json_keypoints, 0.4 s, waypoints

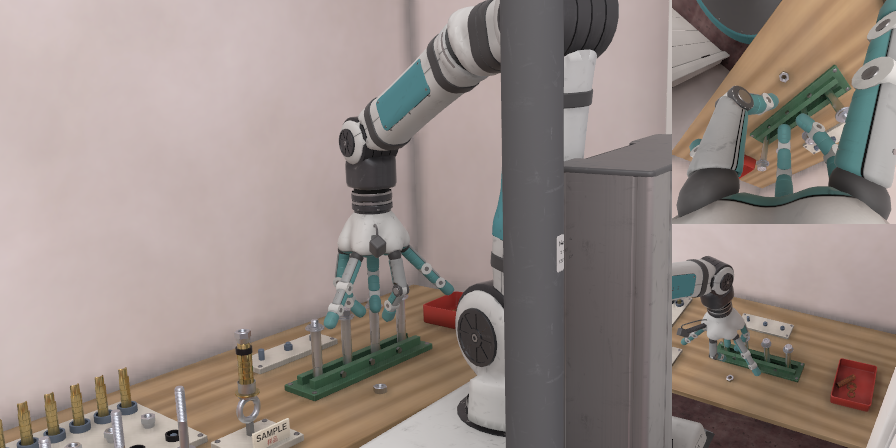R 356 -106 949, 0 0 -100, 98 -21 0, 33, tips 0 -24 146, 113 -37 129, 14 20 147, -14 20 147, -112 -36 130. Camera -417 850 1337, 65 -73 -20, -76 -65 -5
{"arm": {"points": [355.8, -106.3, 1069.1, 330.2, -100.8, 949.0, 382.0, -111.9, 949.1], "thumb": [0.0, -24.5, 146.4], "index": [112.9, -36.7, 129.1], "middle": [14.3, 19.8, 146.8], "ring": [-14.2, 20.1, 146.9], "little": [-111.8, -36.4, 130.2]}}

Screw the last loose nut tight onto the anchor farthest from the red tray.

{"arm": {"points": [349.1, -97.9, 991.0, 323.0, -96.3, 871.0, 375.5, -99.8, 871.1], "thumb": [0.0, -24.3, 146.4], "index": [112.7, -36.5, 129.6], "middle": [14.6, 20.2, 146.6], "ring": [-14.2, 20.3, 147.0], "little": [-112.6, -36.4, 129.7]}}
